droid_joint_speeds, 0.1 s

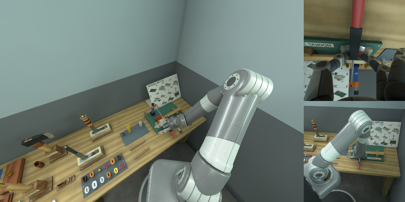R joints 28 42 26 135 -27 -17 -106, 520 75 88, 37 35 -86, -65 76 2, 36, tips 0 -31 176, 30 121 160, 0 29 178, -30 124 157. Torso joints 808. Base. Camera 20 165 917, 68 7 -73, 10 -99 0

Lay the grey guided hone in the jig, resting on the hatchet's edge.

[0.51, -0.27, 0.35, 0.21, -0.36, 0.24, 0.10, 0.63, 0.000, -0.030, 0.000, 0.000, 0.000, 0.000, 0.000, 0.040, 0.000, 0.000, 0.000, 0.000, 0.000, 0.000, 0.000, 0.00]
